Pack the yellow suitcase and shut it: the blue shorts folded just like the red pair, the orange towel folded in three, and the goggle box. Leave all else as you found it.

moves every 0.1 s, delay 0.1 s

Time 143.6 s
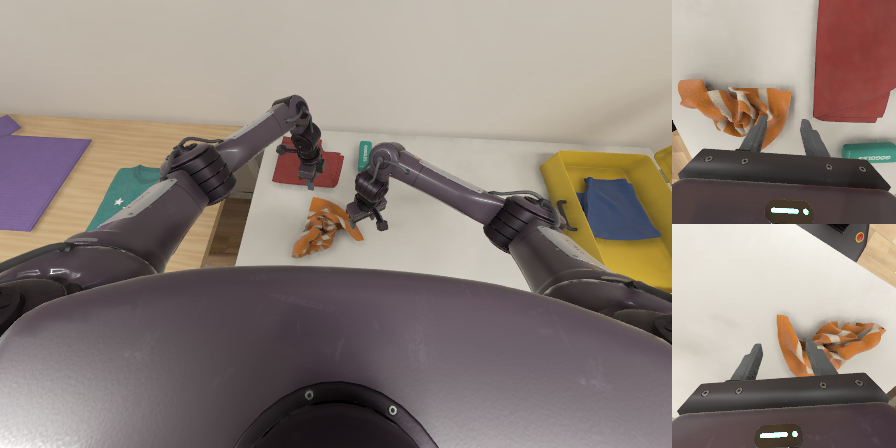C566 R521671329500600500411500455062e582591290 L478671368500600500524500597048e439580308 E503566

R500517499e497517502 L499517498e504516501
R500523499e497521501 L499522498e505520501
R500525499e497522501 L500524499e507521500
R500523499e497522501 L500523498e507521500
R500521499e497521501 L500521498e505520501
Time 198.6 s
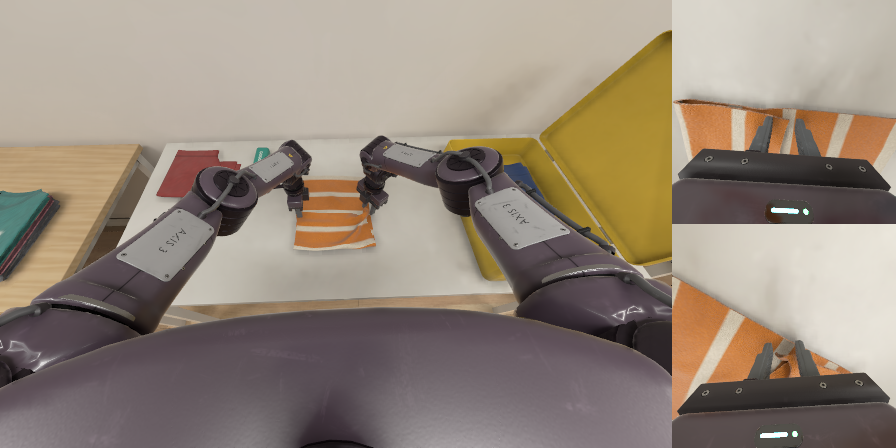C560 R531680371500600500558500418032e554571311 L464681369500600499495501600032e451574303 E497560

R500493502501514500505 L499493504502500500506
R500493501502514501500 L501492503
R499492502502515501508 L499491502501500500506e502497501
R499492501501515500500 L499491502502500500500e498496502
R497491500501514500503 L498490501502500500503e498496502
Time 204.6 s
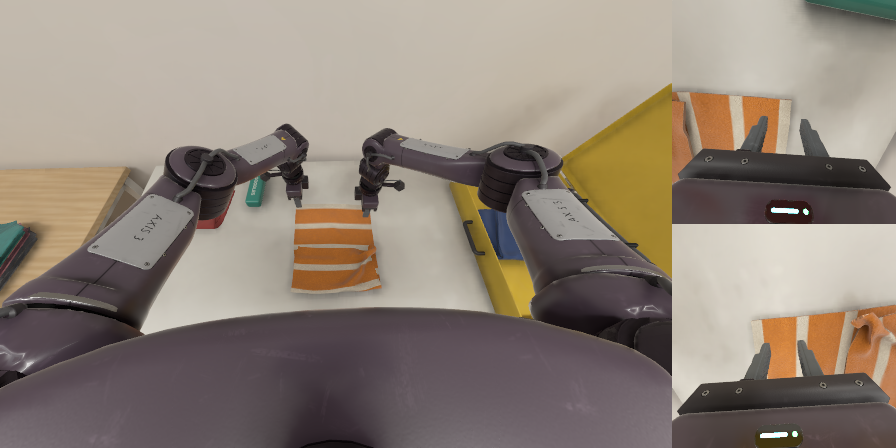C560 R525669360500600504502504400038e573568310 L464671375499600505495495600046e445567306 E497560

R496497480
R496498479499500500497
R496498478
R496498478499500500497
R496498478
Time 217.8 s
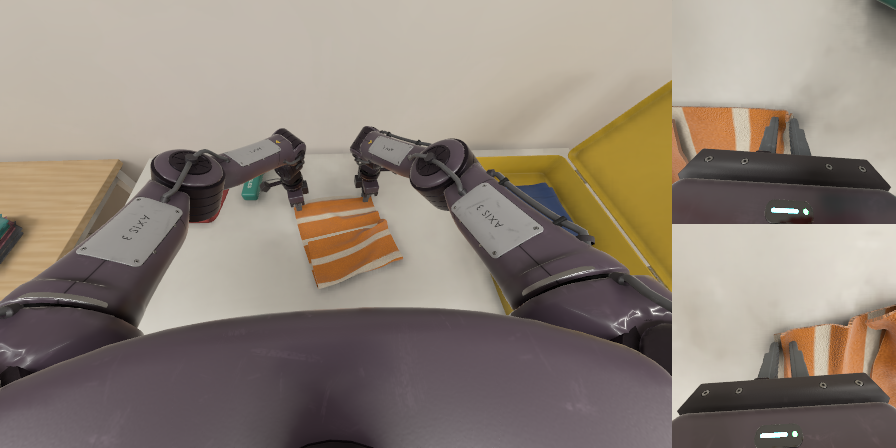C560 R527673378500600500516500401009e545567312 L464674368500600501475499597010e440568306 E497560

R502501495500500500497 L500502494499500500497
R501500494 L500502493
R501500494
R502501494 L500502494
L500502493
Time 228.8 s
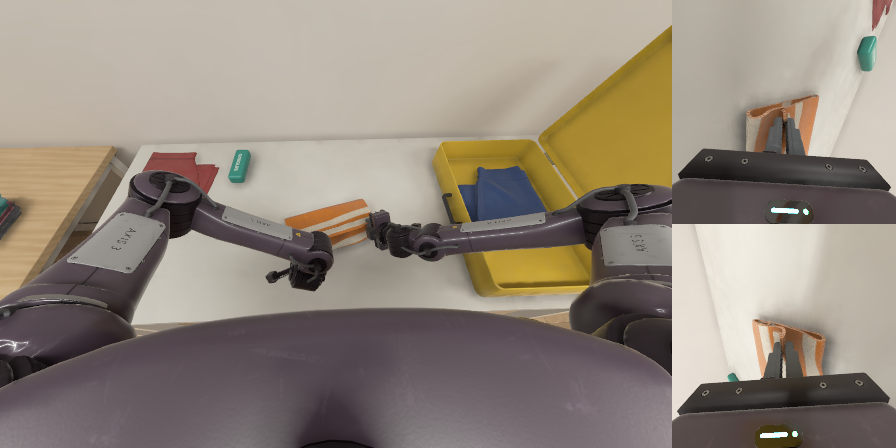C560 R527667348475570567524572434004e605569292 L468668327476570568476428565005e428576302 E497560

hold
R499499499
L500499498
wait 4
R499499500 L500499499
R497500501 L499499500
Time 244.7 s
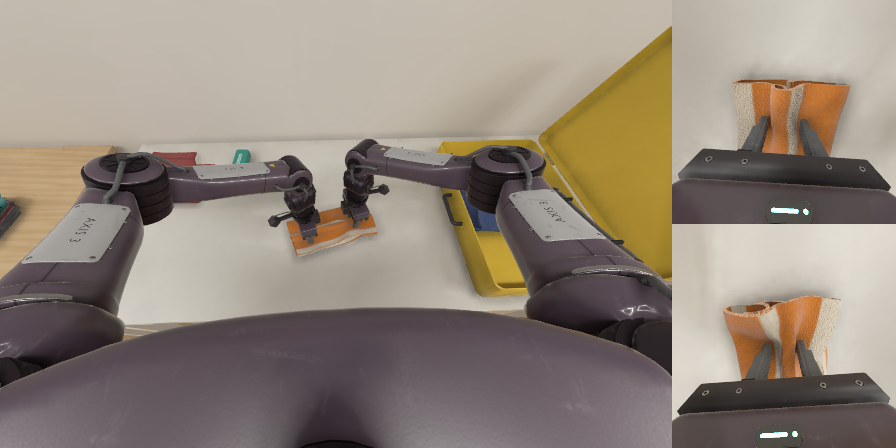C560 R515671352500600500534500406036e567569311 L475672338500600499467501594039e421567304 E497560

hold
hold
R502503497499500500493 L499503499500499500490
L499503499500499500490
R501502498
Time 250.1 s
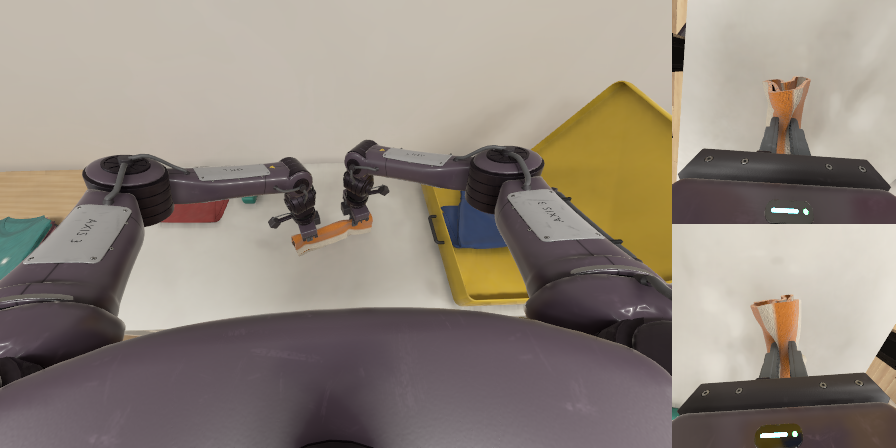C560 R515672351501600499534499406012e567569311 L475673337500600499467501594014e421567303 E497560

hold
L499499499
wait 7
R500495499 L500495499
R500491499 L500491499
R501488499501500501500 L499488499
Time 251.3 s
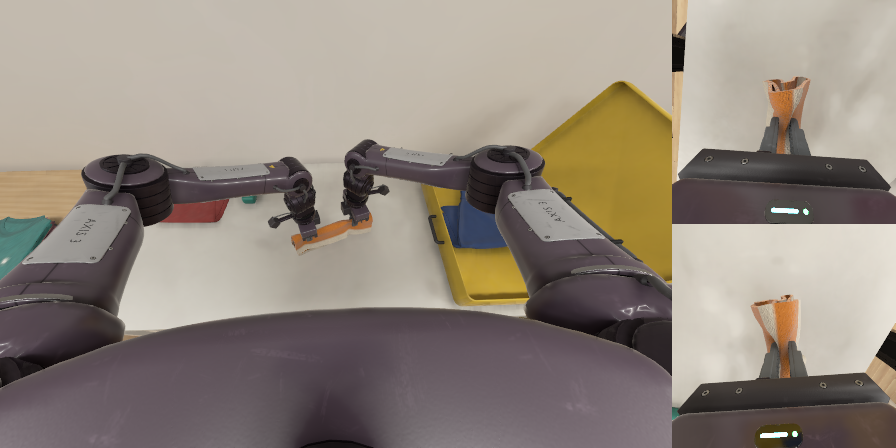C560 R515671351501600499534499406012e568569311 L475672337500600499467501594014e420566303 E497560

R501487498 L499487498501500500500
R501486498 L500486497
R501487498 L499486498
R501488499 L499487499
R500490500501500500500 L500490499
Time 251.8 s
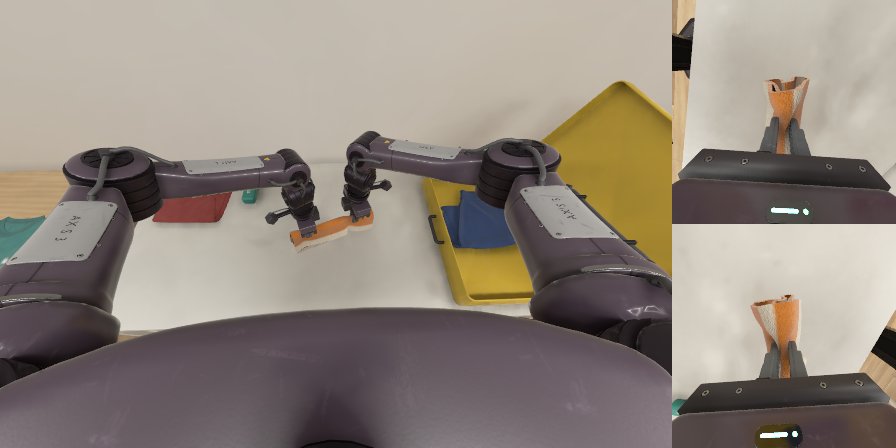C560 R515664351500600500534500406012e571566311 L475665337500600500466500594014e417563303 E497560

R500494499
L500498499
hold
hold
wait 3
B499496499
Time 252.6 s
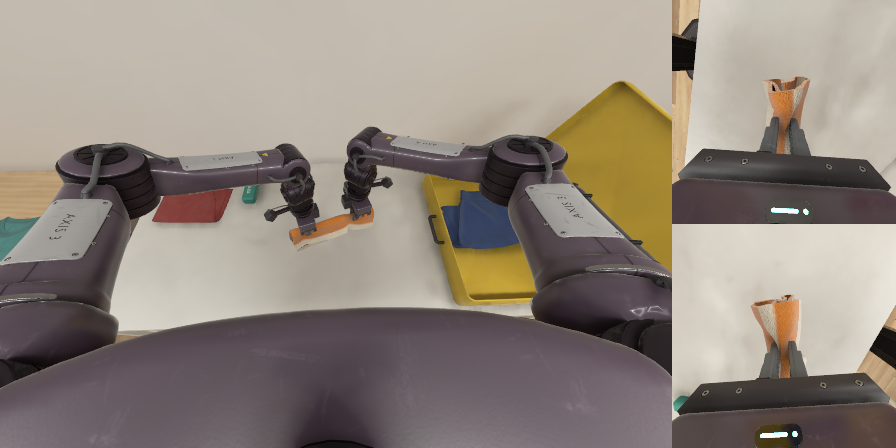C560 R515662351499600501534501406012e571565311 L475663337500600500466500594014e418562303 E497560

B499489497
B498482494
B497475492
B496469490
B496463489
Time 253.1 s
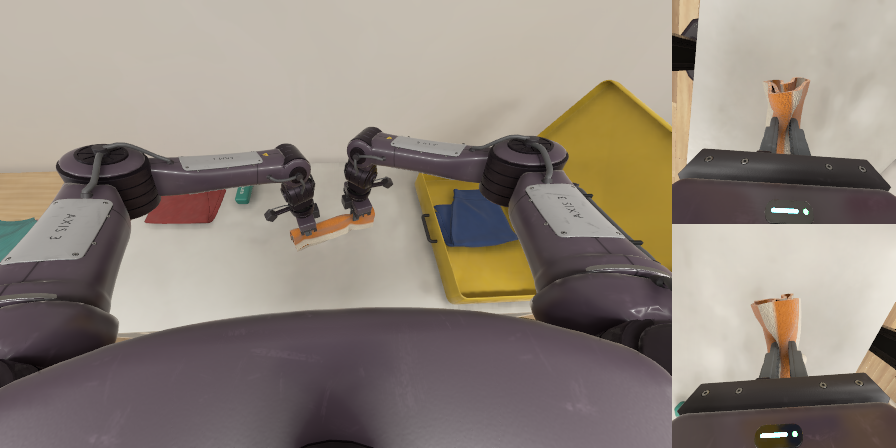C560 R516662351500600501534501406012e575565311 L476663337501600500466501594014e422562303 E497560

B495457487
B495452485
B494448484
R503499499500501500500 B493445483
L501499498 B492442482
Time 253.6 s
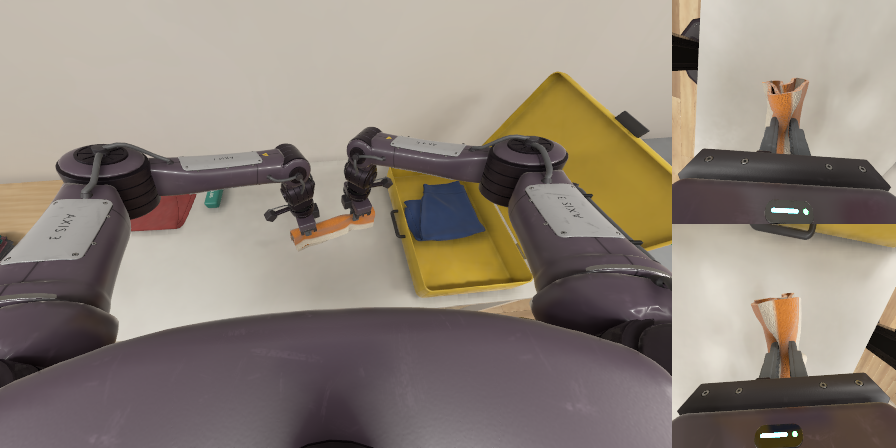C560 R515662351500600500534501406012e576565310 L475663337500600500466501594014e422562303 E497560

B492439481
R501499498 B493438480
B493437480
B492437481
B492438481
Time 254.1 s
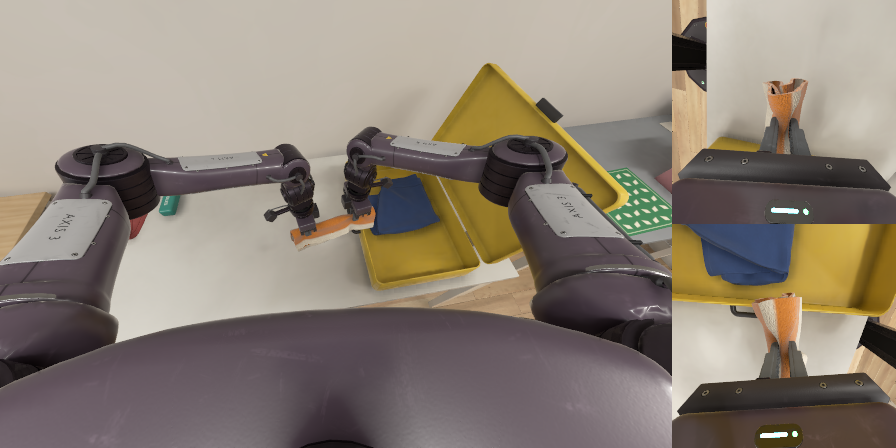C560 R515662351500600500533501406012e575565310 L475663337500600500466500594014e421562303 E497560

B492440481
B493443482
B493446483
B494449484
B495454486
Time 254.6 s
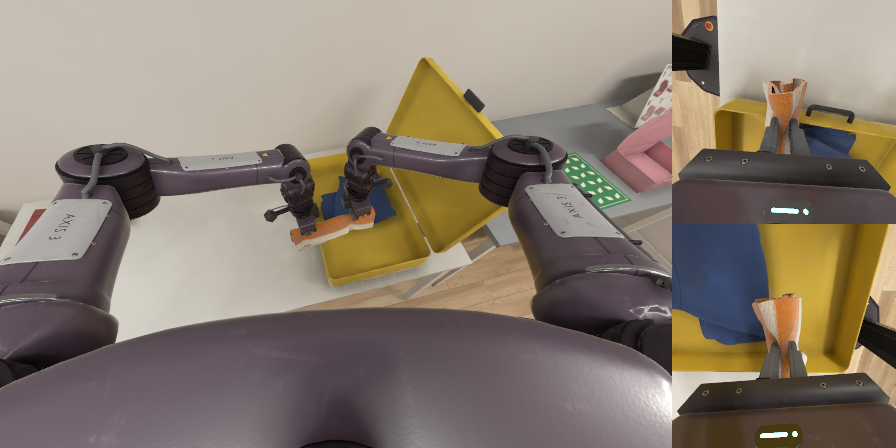C560 R514662351499600500533501406012e574565311 L475663337500600500466500594014e420562303 E497560

B495459487
B496465489
B497471491
B497477493
B498484495
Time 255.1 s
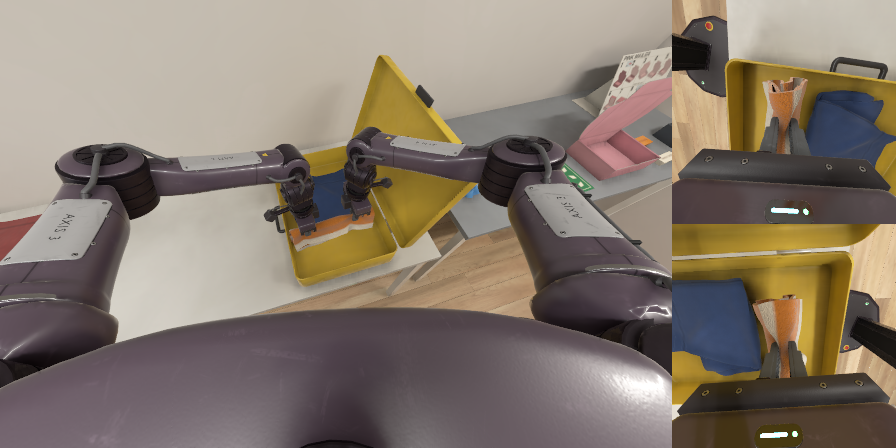C560 R514662351499600500533501406012e571565311 L474663337500600500466500594014e417562303 E497560

B499491497
hold
hold
hold
R500499498500500500500
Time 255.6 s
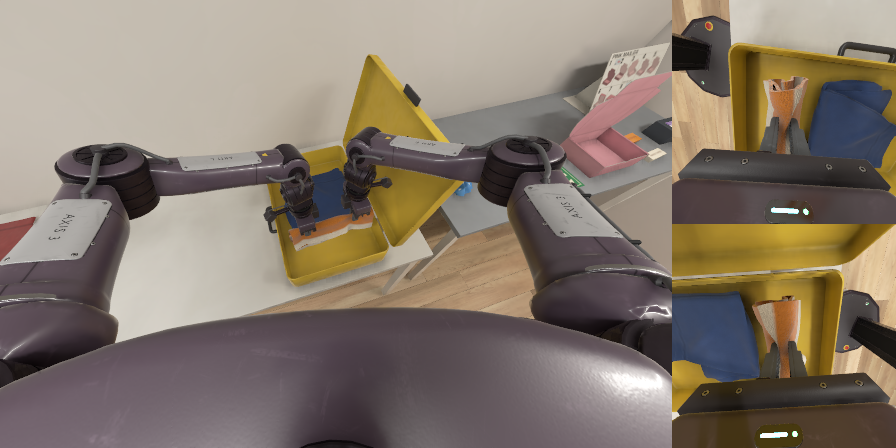C560 R515662351500600500533500406012e571565311 L475663337500600500466500594014e417562303 E497560

hold
hold
E506496
E512492
R500499499 E513491
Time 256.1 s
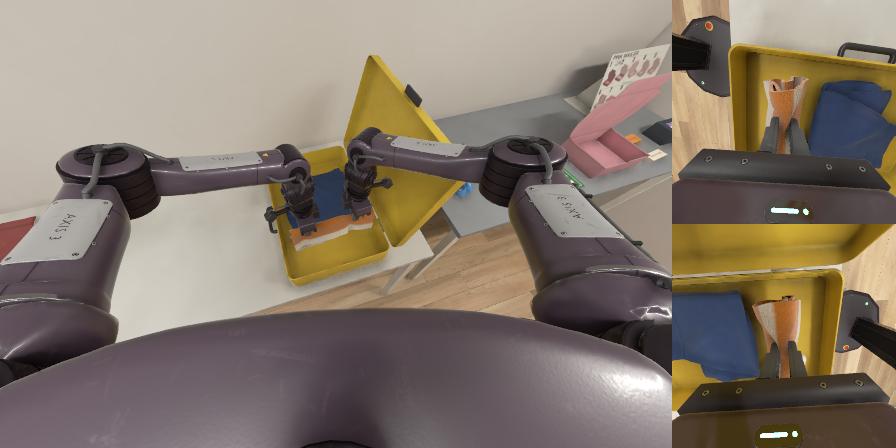C560 R516662350499600500533501405012e572565310 L476663337500600500467500595014e418563304 E498560

hold
hold
hold
hold
hold
hold
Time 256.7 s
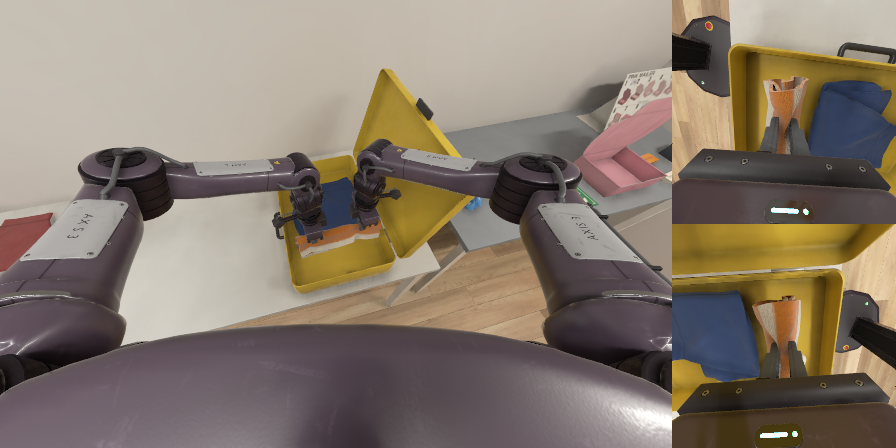C558 R521663349499600500529501404012e575566307 L480664338500600500471500596014e421563306 E500558

hold
R500501497 L500501497501500500500
R499503495501501500500 L499503495
R499506493502501500500 L498505492502500501500
R499508491503500501500 L498507490503501501500
R498510490504500501500 L498510489503501501500
R498512488504501501500 L498512489504501501500
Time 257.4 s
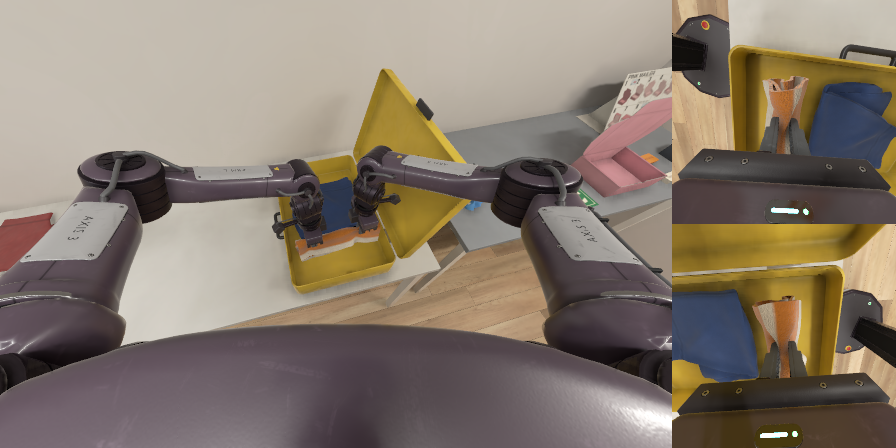C558 R520666346499600504529504404012e578568305 L480667335499600503471497596014e419565305 E500558

R498514488504501501500 L497513489504501501500
R498514490504501501500 L497513489504500501500
R498515490504501501500 L498514490504500501500
R498515491504500501500 L497514490504501502500
R498515491504500501500 L497515490504501502500
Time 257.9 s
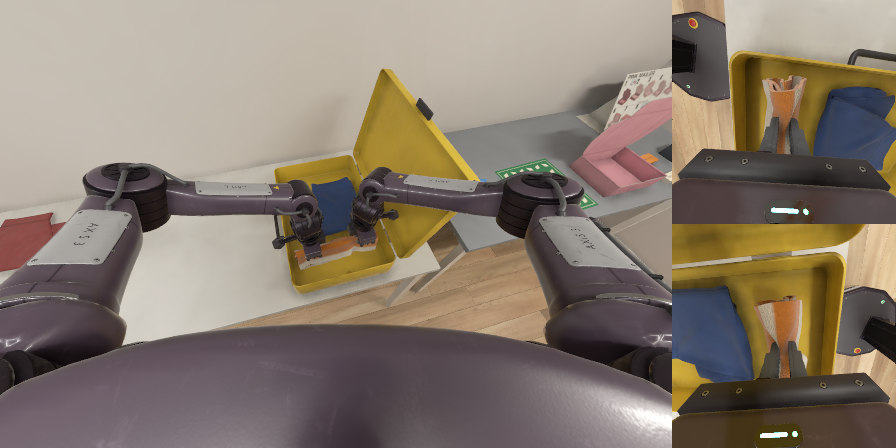C558 R519675341497599511527511404012e581573303 L479675330497599510472489595014e418570304 E500558

R498515492504500501500 L498515492505500501500
R498517492505500501500 L498516492505500501500
R498517493505501501500 L497517492504500501500
R498517494504501501500 L497517493504500501500e505507499
R499516496504500501500 L498516496504500501500
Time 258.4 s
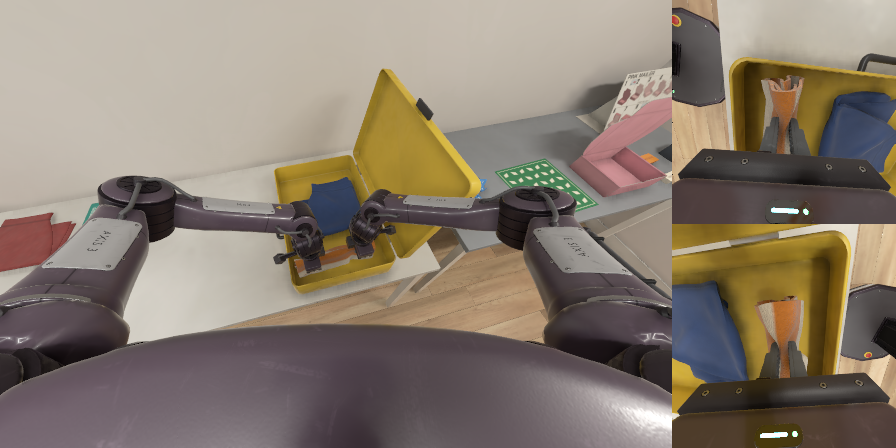C558 R517684337495598518527519405012e581579300 L477684326495598518472481594014e419575302 E500558

R500514502503500501500 L500514503503500501500
R501512508 L501512508
R502510512 L501510512
R503508514499500500500 L502508514499501500500
R504505512 L503506512
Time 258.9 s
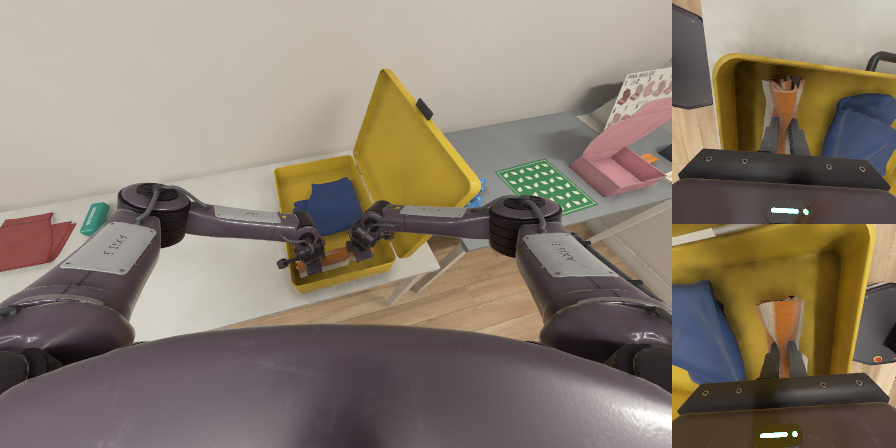C558 R518692341494598521526521406012e578582300 L477692330494598521473478594014e424578302 E500558

R505503510499500499500 L504503509499500499500
R504501507 L504501507499500499500
R503500505 L503500505499500500500
R502500502500500500500
hold
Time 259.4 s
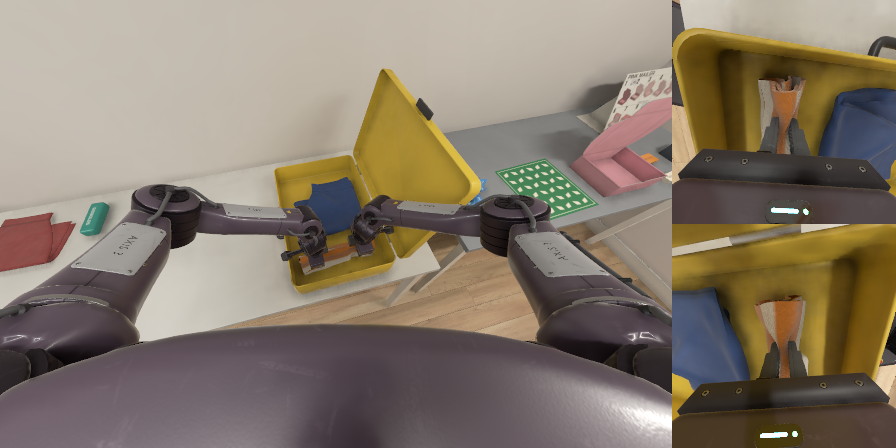C558 R520694346495598519527519406012e576582300 L479693334495598518473481594014e427579303 E500558

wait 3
R501499499
hold
hold
R501499499
hold
hold
R501499500 L499500500
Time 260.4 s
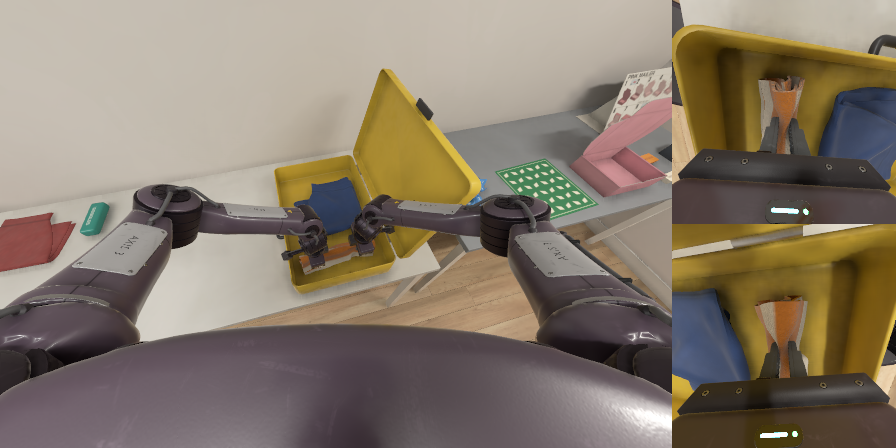C558 R520694346495598519527519406012e576582300 L479693334495598518473481594014e427579303 E500558

R501500502 L500501502
R501500504e494498503 L500501504
R502501505501500500500 L500501505501500501500
R502501506 L501502506
R502501506501500500500 L501502505
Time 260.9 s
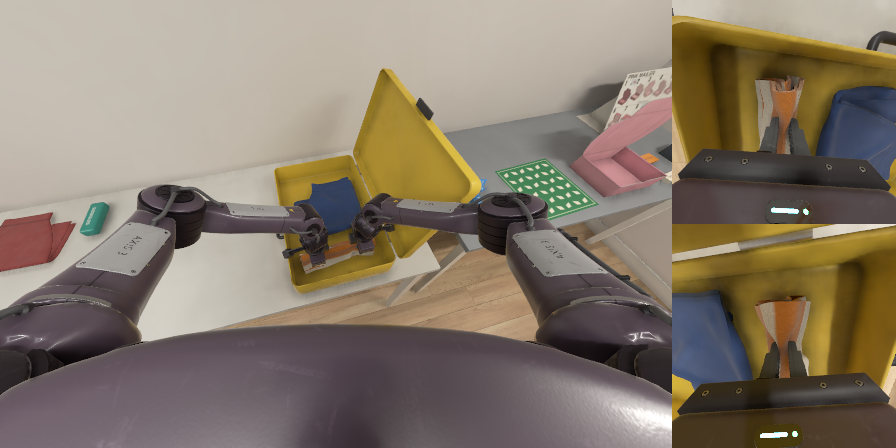C558 R520694348495598519527520406012e575581301 L480695337494598519473480594014e429579303 E500558

R502501506 L501501505501501500500
R501502506 L500501506
R501502506 L500502505
R501501505 L500502505
R502500504 L501501504
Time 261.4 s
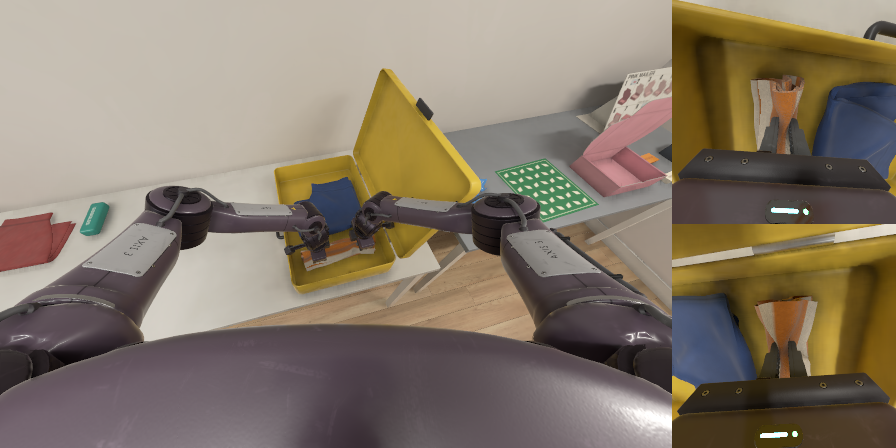C558 R521696352495598519527520406012e572582301 L481696341495598520473480594014e431580303 E500558

R501500503 L500500502
L500499500
hold
L499499499
hold
R501499499
hold
R500498497 L499499497
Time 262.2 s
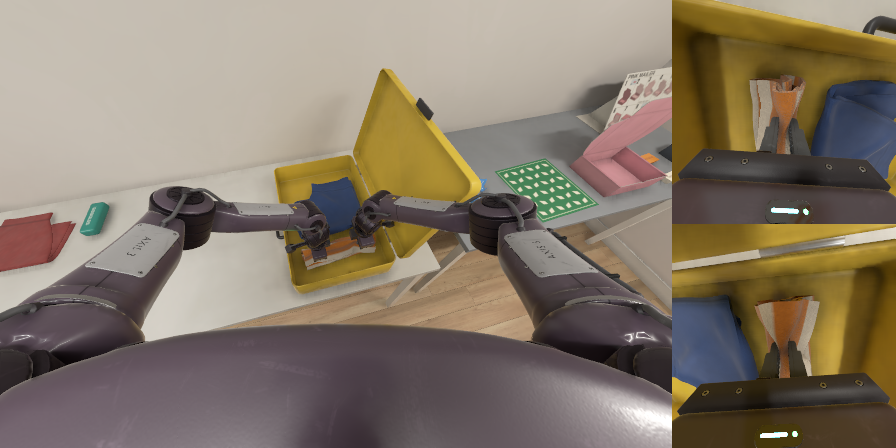C558 R521696353495598519527520406012e572582301 L481696342495598520473480594014e432580303 E500558

R500498494 L499498494
R499498492 L498498491499499500500
R499498490 L498498490
R499498490499500500500 L498499490499500500500e499499500
R499499490498500500500 L499499490e500498501
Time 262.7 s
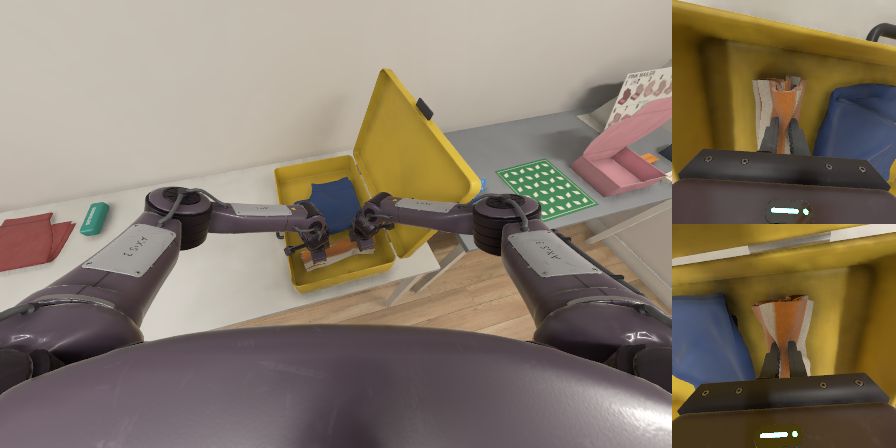C558 R521695350495598519527520406012e574582301 L480696338495598519472481594014e430580303 E500558

R499500490498500499500 L498500490498500500500
R499500490 L498500490498500499500
R498500491499500500500 L498500491
R499500493499500500500 L498500493499500500500
hold
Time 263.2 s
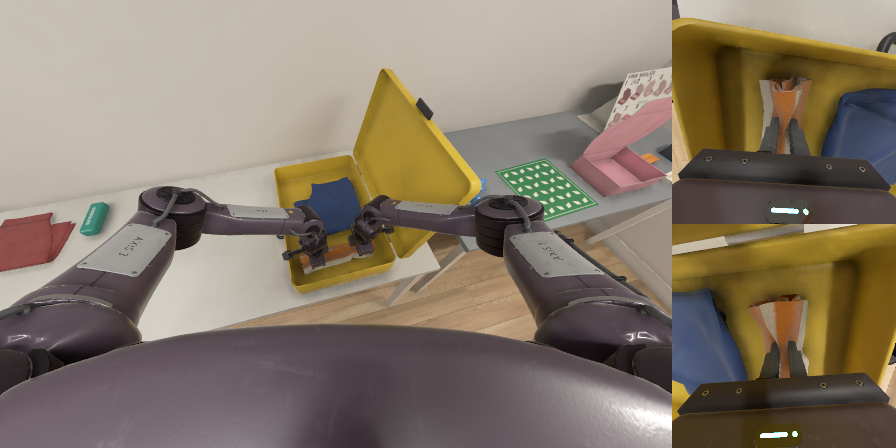C558 R520696345495599516527517405012e574583300 L480696334496599516472483595014e428580302 E500558

hold
hold
hold
hold
R501499501499500499500 L500499500499501500500
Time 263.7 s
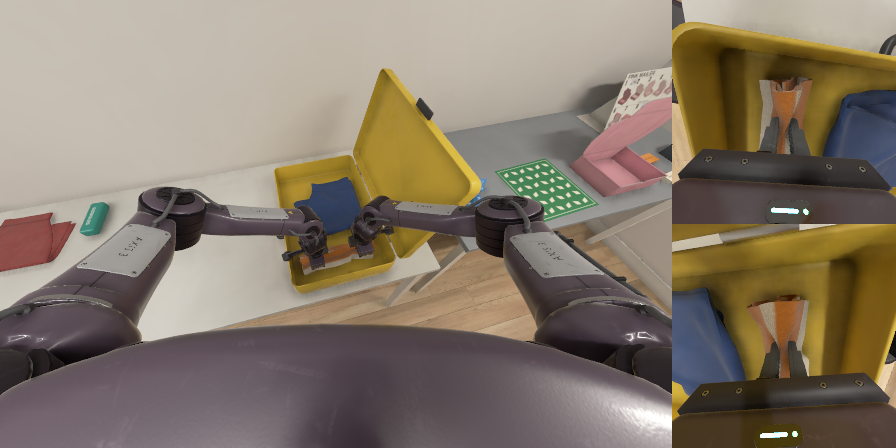C558 R520696345495599516527517405012e574583300 L479696334495599516472484595014e428580302 E500558

R502499503498500499500 L501499502498501500500
R503499506497500499500 L503499506497500499500
R505499507496500498500 L504499507497500499500
R507499507495500498500 L506499507496501499500
R509499506495500498500 L509499506495501499500
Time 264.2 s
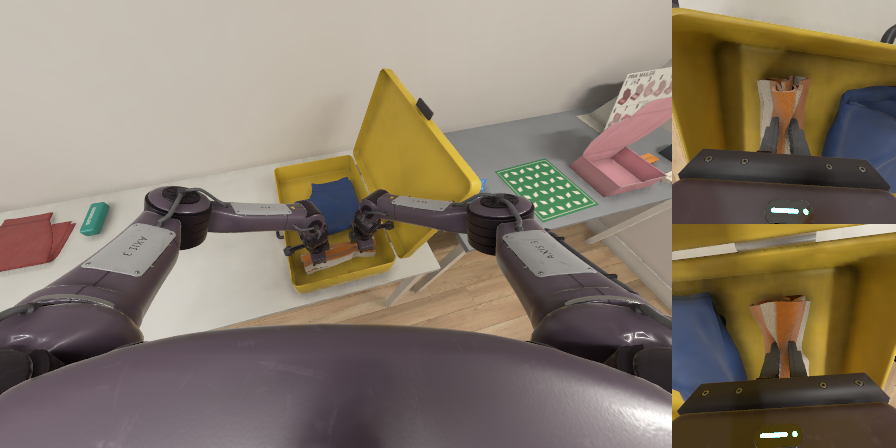C558 R522696349497600510528510404012e569582302 L482696337497599510473490596014e431580303 E500558

R512499505496501499500 L511499505496500499500
R512499504497500499500 L511499503497500499500
R507499501498500499500 L506499501498500499500
R499500498498500499500 L498500498498500500500
R491500495 L491500496
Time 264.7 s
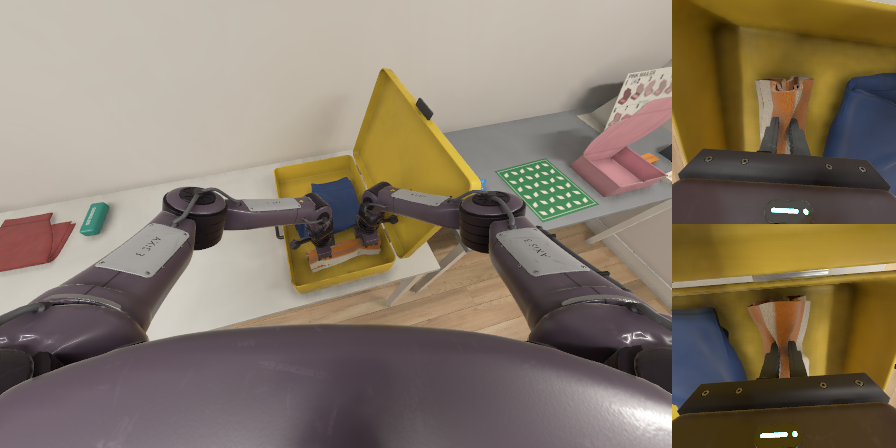C558 R525696351499600504527504404012e566582302 L485696339499600504473496596014e436581303 E500558

R487500494499500499500 L486501495499500500500
R486501494 L484501495499500499500
R486501494 L485501494
R487500494 L486501495
R489500495 L488501495
